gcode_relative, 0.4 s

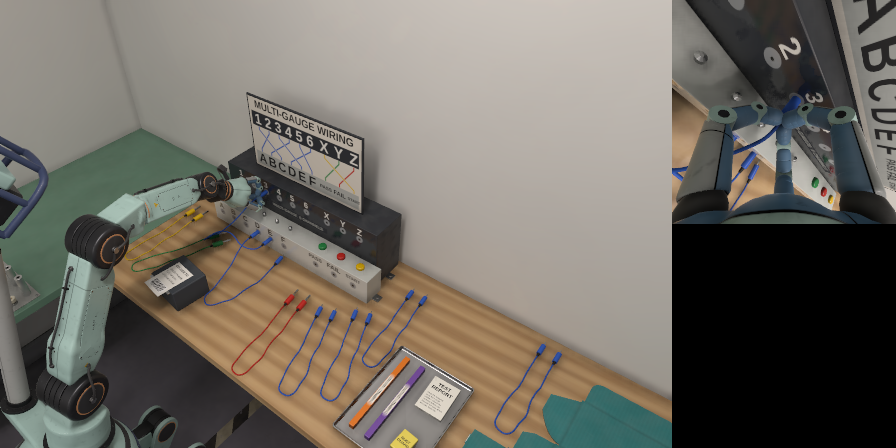R 708 89 156, 79 0 -61, 30 -87 40, 1, tips 0 -10 132, 5 3 129, -9 5 132. Base. Camera -168 -976 1186, 58 50 -65, 64 -77 -3

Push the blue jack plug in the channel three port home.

G91 G1 X-2.0 Y0.6 Z0.7 A0.0 B0.2 C0.0 S0.0
M100 (thumb) 0.0 1.8 -1.2
M100 (index) -2.3 -1.2 -2.6
M100 (middle) 1.8 -1.1 -2.1
